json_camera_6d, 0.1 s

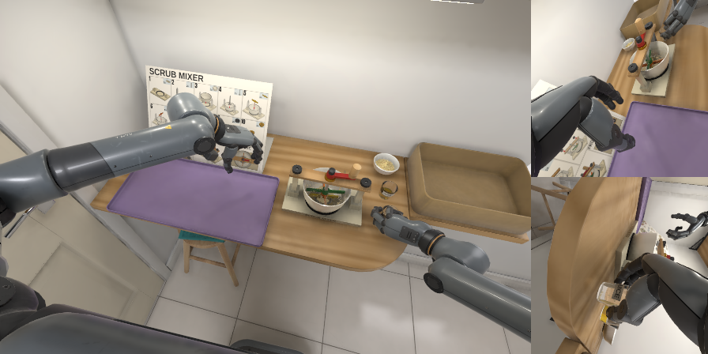R 363 113 761, 19 -35 92, -97 -19 13, 41, tips 17 17 124, 26 74 125, 6 75 125, -14 43 56. L -61 -38 708, 0 62 79, -85 41 -33, 62, tips 16 -7 123, 27 -86 125, 6 -86 125, -13 -40 66. Base. Head 11 53. Camera 710, 0 -61 -80
{"right": {"position": [0.363, 0.113, 0.761], "rotation": [-0.127, 0.919, 0.374, -0.974, -0.186, 0.127], "gripper": 0.041, "thumb": [0.017, 0.017, 0.124], "index": [0.026, 0.074, 0.125], "middle": [0.006, 0.075, 0.125], "ring": [-0.014, 0.043, 0.056]}, "left": {"position": [-0.061, -0.038, 0.708], "rotation": [0.523, 0.672, -0.525, -0.853, 0.409, -0.326], "gripper": 0.062, "thumb": [0.016, -0.007, 0.123], "index": [0.027, -0.086, 0.125], "middle": [0.006, -0.086, 0.125], "ring": [-0.013, -0.040, 0.066]}, "base": [0.000, 0.000, 0.000], "head": [0.200, 0.920]}

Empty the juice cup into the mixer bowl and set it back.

{"right": {"position": [0.363, 0.113, 0.761], "rotation": [-0.127, 0.919, 0.374, -0.974, -0.186, 0.127], "gripper": 0.044, "thumb": [0.017, 0.015, 0.124], "index": [0.026, 0.076, 0.125], "middle": [0.006, 0.077, 0.125], "ring": [-0.013, 0.043, 0.056]}, "left": {"position": [-0.061, -0.038, 0.708], "rotation": [0.523, 0.672, -0.525, -0.853, 0.408, -0.326], "gripper": 0.062, "thumb": [0.016, -0.007, 0.123], "index": [0.027, -0.086, 0.125], "middle": [0.006, -0.086, 0.125], "ring": [-0.013, -0.041, 0.066]}, "base": [0.000, 0.000, 0.000], "head": [0.197, 0.919]}
